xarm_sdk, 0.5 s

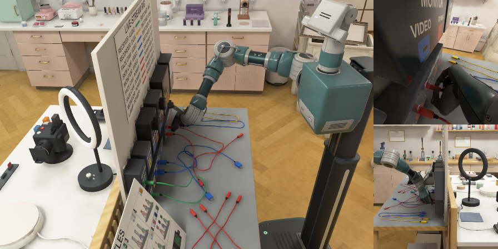R 608 -290 38, 53 -11 -84, -21 -98 0, 0, tips 16 37 106, 18 58 109, 6 46 62, -10 43 56, -22 42 50. Base. Camera 643 990 972, -7 -81 -58, -99 11 -3
arm.set_servo_cartesian([607.9, -290.4, 38.0, 179.9, -32.6, -12.0])
arm.set_gripper_position(0)
arm.move_thumb(15.9, 37.4, 106.1)
arm.move_index(18.1, 58.3, 109.5)
arm.move_middle(6.5, 45.6, 62.2)
arm.move_ring(-9.9, 42.9, 55.5)
arm.move_little(-22.0, 41.9, 50.4)
base.move(0.0, 0.0, 0.0)

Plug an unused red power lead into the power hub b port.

arm.set_servo_cartesian([622.0, -288.2, 41.9, 179.8, -34.2, -11.4])
arm.move_thumb(22.1, 63.4, 85.5)
arm.move_index(25.3, 29.5, 86.2)
arm.move_ring(-10.0, 42.8, 55.4)
arm.move_little(-22.3, 41.9, 50.6)
